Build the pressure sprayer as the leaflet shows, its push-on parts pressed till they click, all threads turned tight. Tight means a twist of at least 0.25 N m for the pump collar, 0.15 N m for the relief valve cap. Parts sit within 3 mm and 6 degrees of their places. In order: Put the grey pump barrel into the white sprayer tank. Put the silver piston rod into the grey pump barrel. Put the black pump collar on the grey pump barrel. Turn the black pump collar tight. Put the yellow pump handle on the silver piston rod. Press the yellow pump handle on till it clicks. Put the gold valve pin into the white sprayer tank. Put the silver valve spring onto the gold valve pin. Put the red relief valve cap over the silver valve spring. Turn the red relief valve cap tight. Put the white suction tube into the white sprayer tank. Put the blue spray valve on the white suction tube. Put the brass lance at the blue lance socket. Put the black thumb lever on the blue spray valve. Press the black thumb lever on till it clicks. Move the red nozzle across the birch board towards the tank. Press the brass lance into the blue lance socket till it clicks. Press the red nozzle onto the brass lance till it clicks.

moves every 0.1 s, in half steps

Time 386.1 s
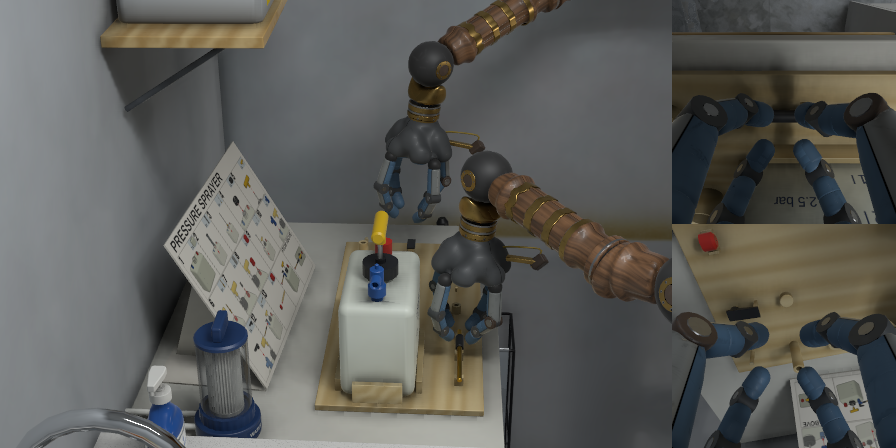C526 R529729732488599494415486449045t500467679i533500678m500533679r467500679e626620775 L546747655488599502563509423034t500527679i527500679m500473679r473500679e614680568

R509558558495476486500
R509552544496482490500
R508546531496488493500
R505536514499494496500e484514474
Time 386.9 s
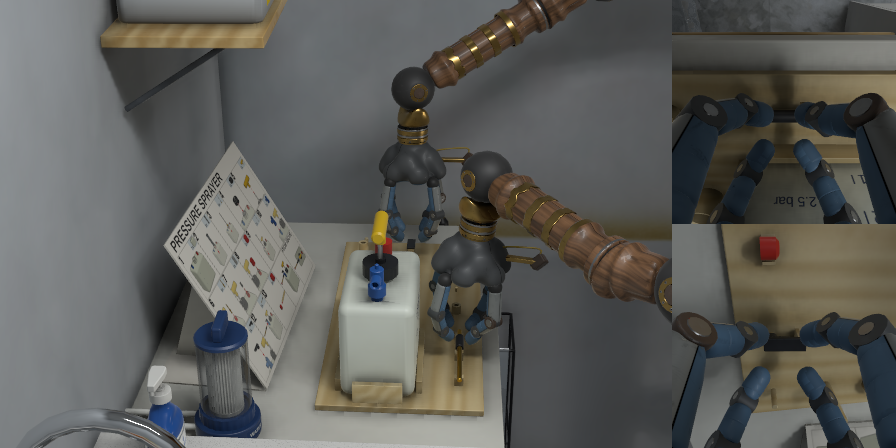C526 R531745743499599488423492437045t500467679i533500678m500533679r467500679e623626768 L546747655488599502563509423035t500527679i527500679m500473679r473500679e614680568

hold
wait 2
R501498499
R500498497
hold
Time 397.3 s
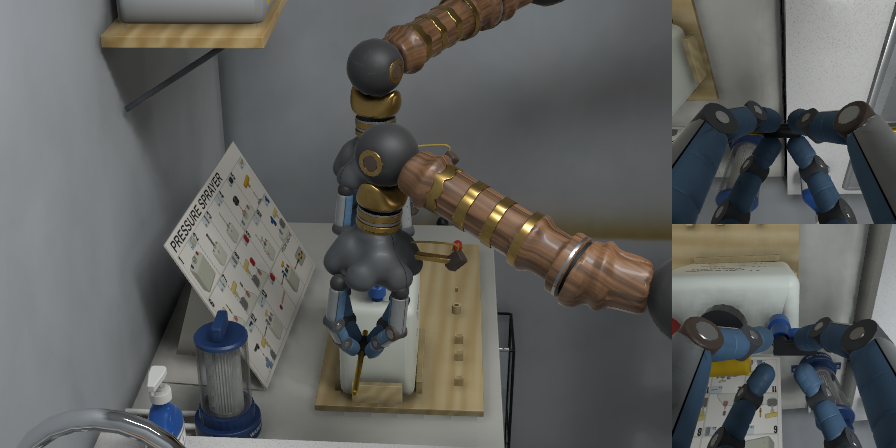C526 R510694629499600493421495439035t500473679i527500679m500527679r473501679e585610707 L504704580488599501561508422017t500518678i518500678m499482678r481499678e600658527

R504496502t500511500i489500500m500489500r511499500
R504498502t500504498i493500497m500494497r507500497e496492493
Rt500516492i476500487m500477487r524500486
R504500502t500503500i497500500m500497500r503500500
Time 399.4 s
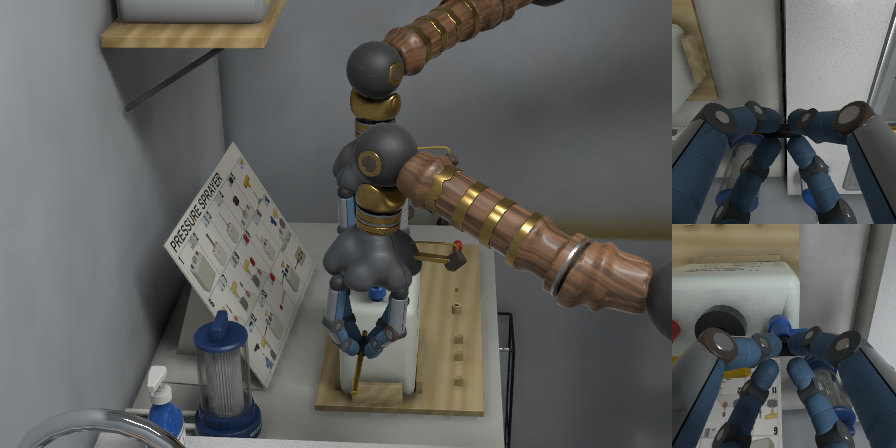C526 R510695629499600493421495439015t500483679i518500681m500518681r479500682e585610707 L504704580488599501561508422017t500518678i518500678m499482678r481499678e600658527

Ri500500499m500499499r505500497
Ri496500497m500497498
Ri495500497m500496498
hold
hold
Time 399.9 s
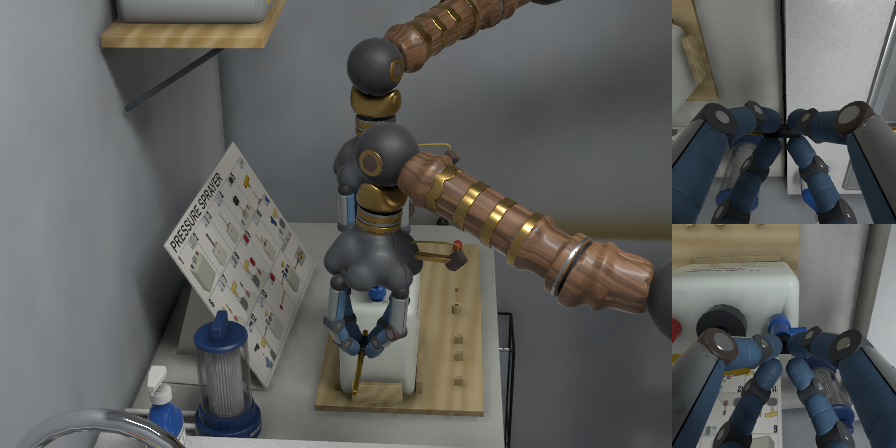C526 R510694629499600493421495439013t500484679i517500679m500516679r484500679e585609707 L504704580488599501561508422017t500518678i518500678m499482678r481499678e600658527

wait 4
R504496499t500494500i505500500m500506500r494500500
Rt500489500i511500500m500512500r489500500
R503496500t500484500i516500500m500517500r484500500
Rt500487500i515500500m500515500r486500500
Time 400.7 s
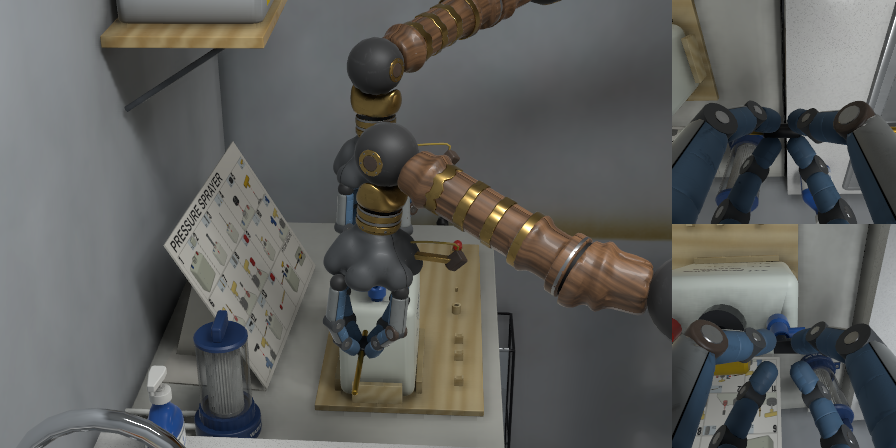C526 R510694629499600493421495439032t500474679i525500679m500525679r475500678e585609707 L504704580488599501561508422017t500518678i518500678m499482678r481499678e600658527

hold
hold
R504498502
Rt500499500
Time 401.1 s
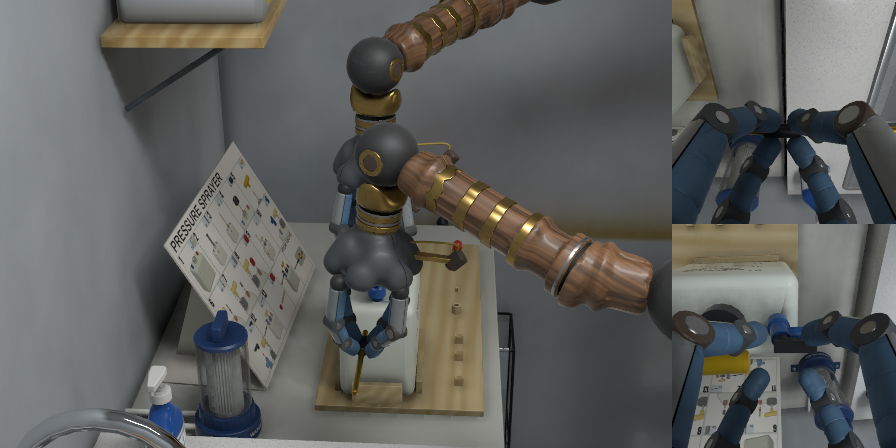C526 R510693629499600493421495439049t500466679i535500679m500535679r466500678e585609707 L504704580488599501561508422017t500518678i518500678m499482678r481499678e600658527

R504500502513502499500
R504502499524502496500
R504510496517500498500
R504522499
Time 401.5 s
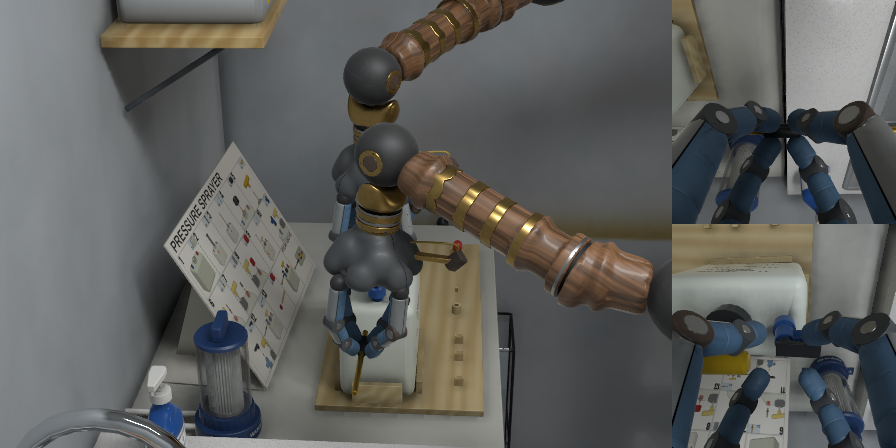C526 R510696629501600504421503439050t500465679i535500679m500535679r466500678e583607699 L504704579488599501561508422017t500518678i518500678m499482678r481499678e600658527

R504536504e502508479
R503542506
R503542503
R506542500
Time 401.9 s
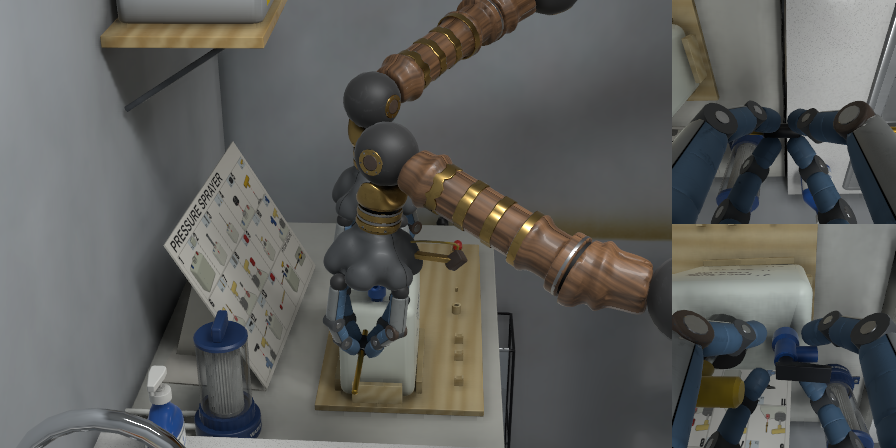C526 R510705629501600504421503439050t500465679i535500679m500535679r466500678e584610696 L504704580488599501561508421017t500518678i518500678m499482678r481499678e600658527

R504536499501500501500
R503524500
R504512502
hold
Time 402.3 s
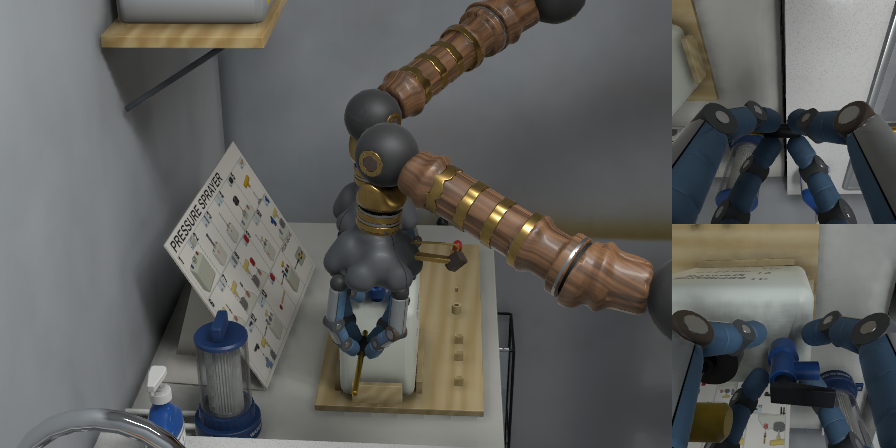C526 R510710629501600505421504439050t500465679i535500679m500535679r466500678e585613693 L504704580488599501561508422017t500518678i518500678m499482678r481499678e600658527

hold
hold
Rt500502500i497500500m500497500r502500500
R503498500t500504500i495500500m500495500r504500500
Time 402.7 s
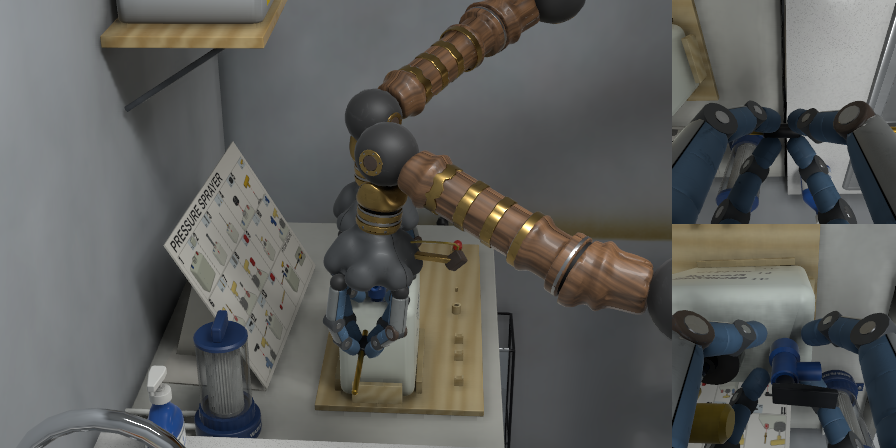C526 R510710629501600505421503439048t500466679i534500679m500534679r466500678e586613694 L504704580488599501561508422017t500518678i518500678m499482678r481499678e600658527

Rt500504500
Rt500504500i495500500m500495500r504500500
Rt500504500i495500500m500495500r504500500
Rt500504500i495500500m500495500r504500500
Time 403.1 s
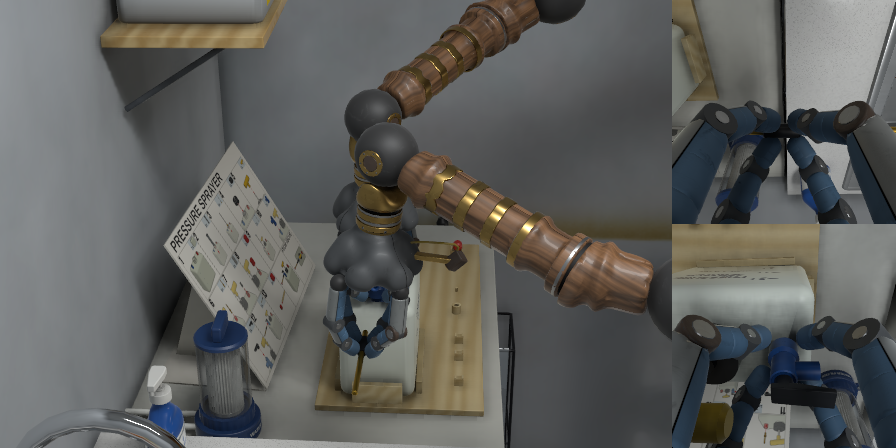C526 R510710629501600505421503439037t500471679i528500679m500528679r471500679e586613694 L504704580488599501561508422017t500518678i518500678m499482678r481499678e600658527

Rt500504500i495500500m500494500r504500500
Rt500504500i495500500m500494500r504500500
R504502502497500500500t500504500i495500500m500494500r504500500
R504504502494500500500t500504500i495500499m500494499r504500500
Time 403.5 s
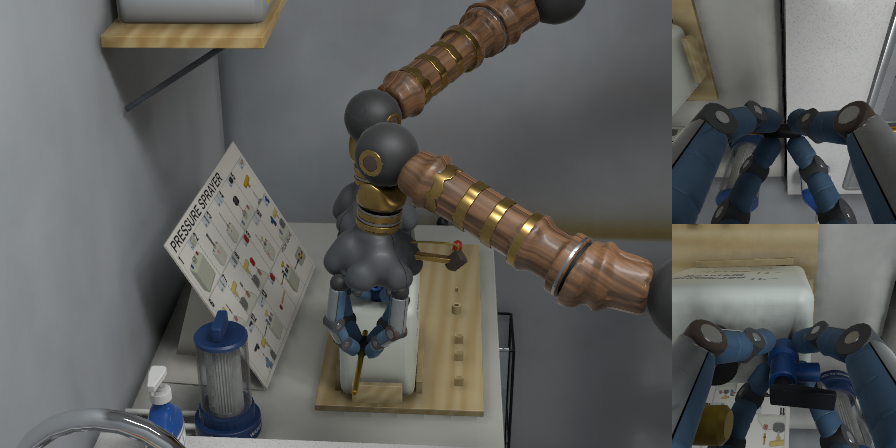C526 R510711629501600503421503439026t500476679i523500679m500522680r476500679e586613694 L504704580488599501561508422017t500518678i518500678m499482678r481499678e600658527

R506506503493500501500t500504500i494500499m500497499r505500500
R504508504491500503500t500499500i500499500m501499499r505500500
R504510504493500501500t500507496i490500495m501488494r510500495
R504512504493500501500t500521488i470500481m501468480r529500481
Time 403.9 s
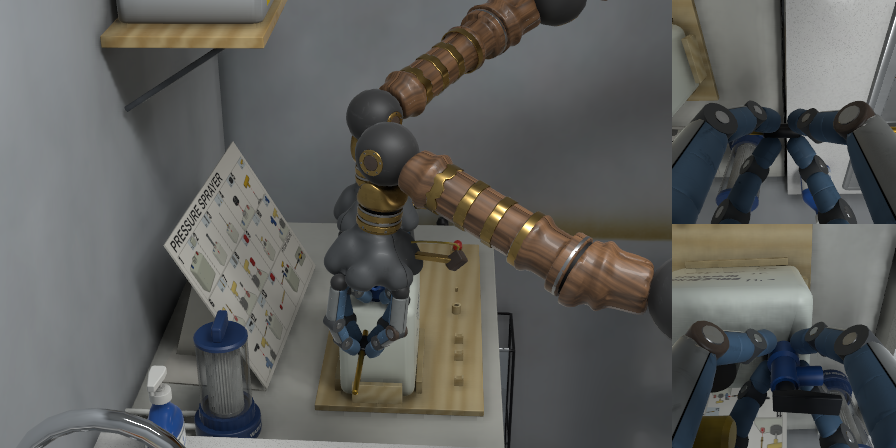C526 R510712629500600498421499439023t500478678i521500679m500520679r479500679e586615698 L504704580488599501561508422017t500518678i518500678m499482678r481499678e600658527

Rt500532478i454500464m500454464r543500465
Rt500535475i451500458m500451458r546500461 Lt499496498i494495497
R504500502t500534475
R504492502503500500500t500533476i452500459
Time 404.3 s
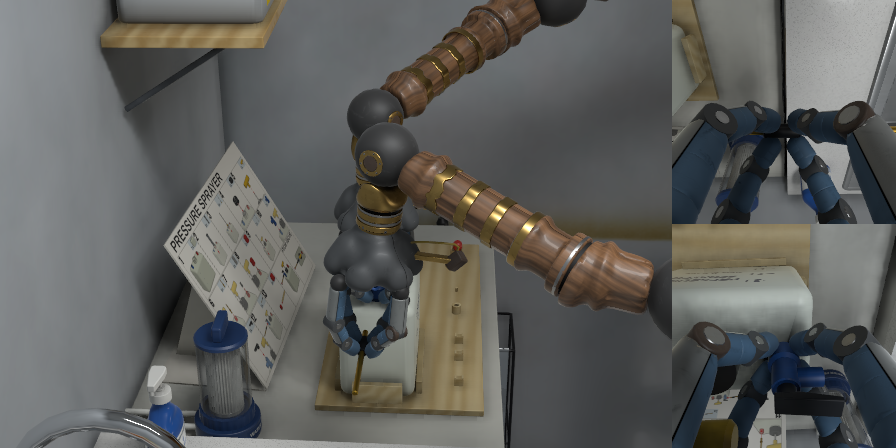C526 R510712629500600497421498439020t500480677i520500678m500520678r480501677e587616699 L504704580488599501561508422017t500518678i518500678m499482678r481499678e600658527

R504492502
hold
hold
hold
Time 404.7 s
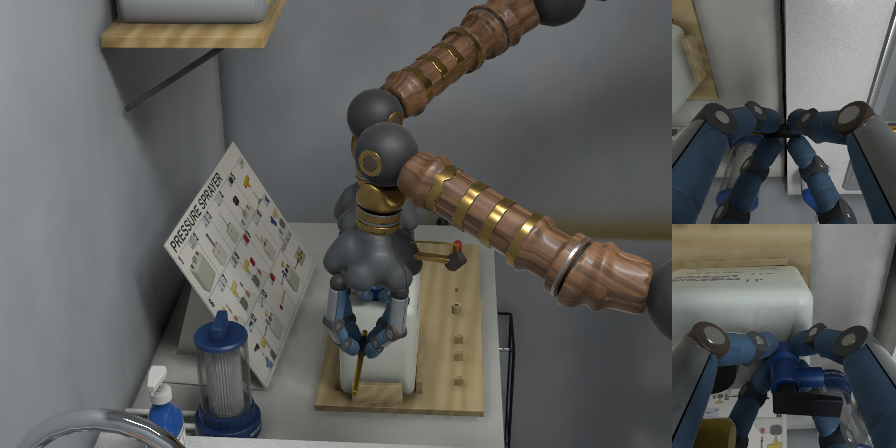C526 R510712629500600498421498439020t500479677i520500678m500519678r480500677e587616699 L504704580488599501561508422017t500518678i518500678m499482678r481499678e600658527

hold
R504492502
hold
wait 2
R504492502t500518490i472500483m500472483r526500484
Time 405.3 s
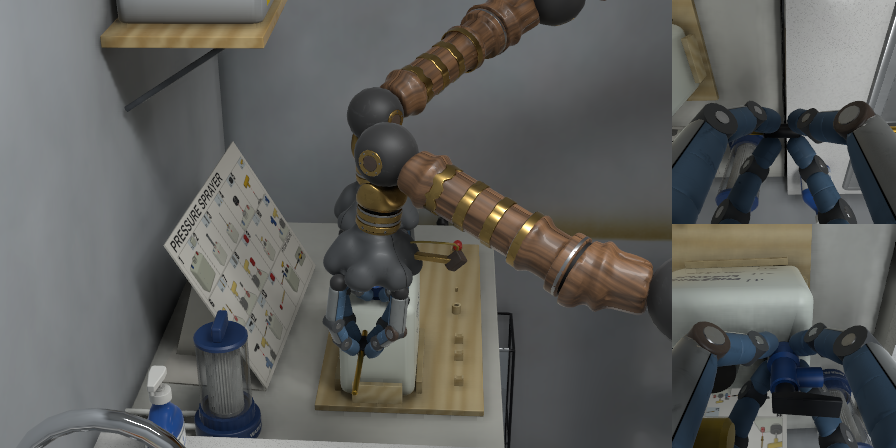C526 R510712630500600498421498439020t500479677i520500678m500519678r480500677e587616699 L504704580488599501561508422017t500518678i518500678m499482678r481499678e600658527

R504490502t500499500i499500500m500499500r501500500
R504490499500498500500i501500500m500501500r499500500
R504490499503496500500t500499499i501500499r499500499
R504488499t500499499i501500499m500501499r499500499
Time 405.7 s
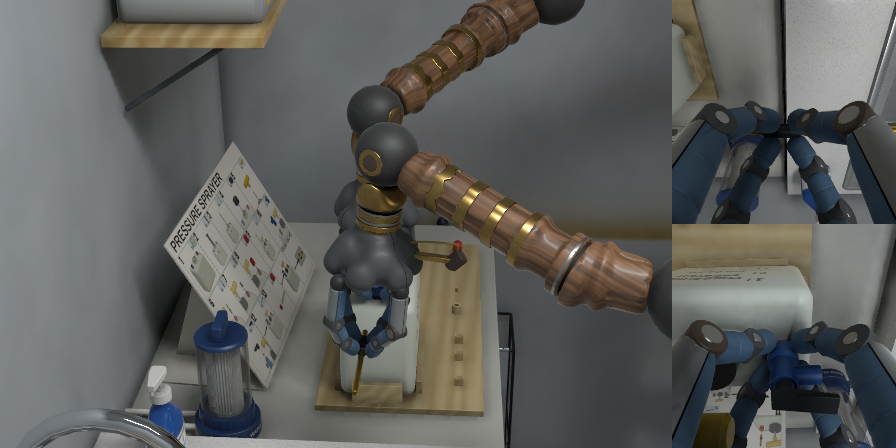C526 R510711629500600498422499438026t500477678i523500679m500522679r477500678e586615699 L504704580488599501561508422017t500518678i518500678m499482678r481499678e600658527

R503488500503498500500t500498499i501500499m500502499r498500499
R503488500503498500500t500491500i509500499m500510499r491500500
R504486502t500492501i511500499m500512499r491500501
R504482504i509500500m500509500
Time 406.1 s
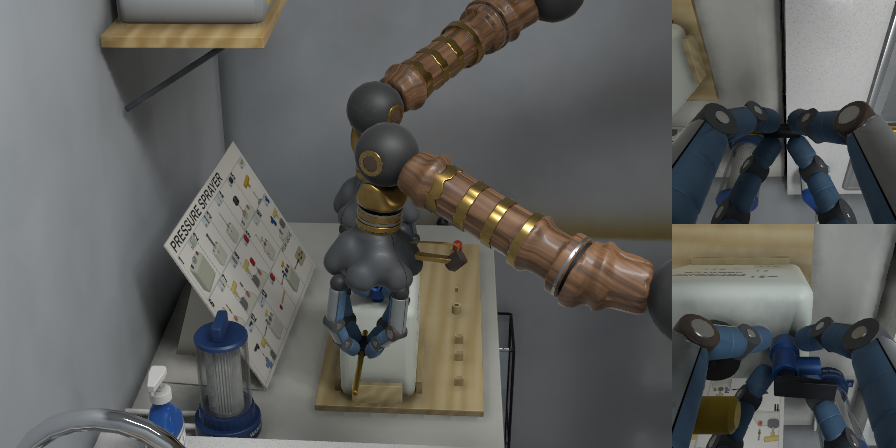C526 R510708629500600500422500437040t500470678i529500678m500529678r471500678e586614698 L504704580488599501561508422017t500518678i518500678m499482678r481499678e600658527

R503482503i504500501m500504501e494486494
R504488502i500500501m500500501
hold
hold
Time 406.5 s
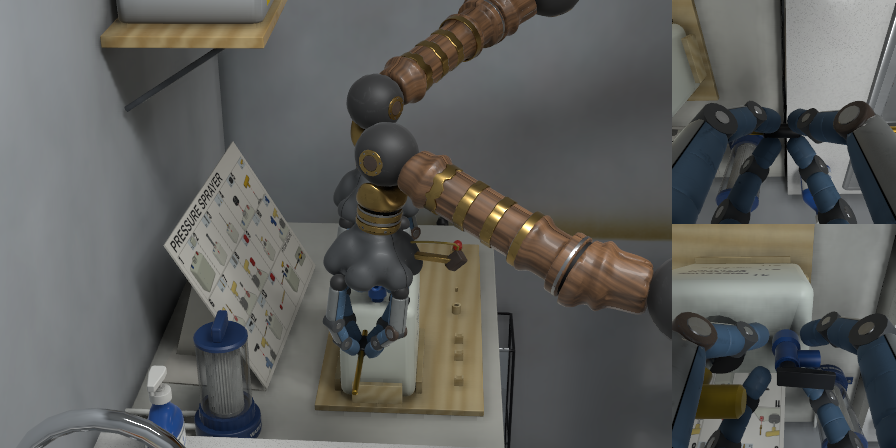C526 R510706629500600500422500437046t500468678i534500679m500533679r468500679e585612700 L504704580488599501561508422017t500518678i518500678m499482678r481499678e600658527

hold
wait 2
R503500500
hold
R504500502
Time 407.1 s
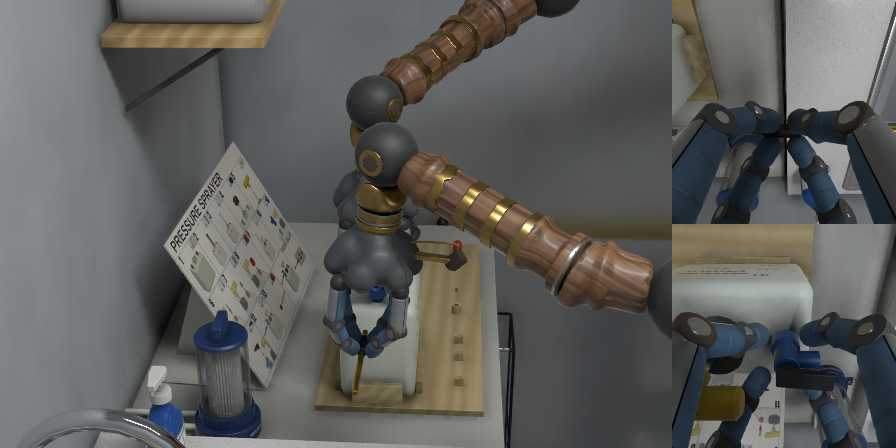C526 R510706629500600500422500437046t500468678i533500679m500533679r468500679e585612699 L504704580488599501561508422017t500518678i518500678m499482678r481499678e600658527

hold
R504498502
hold
R504490502
R504478502
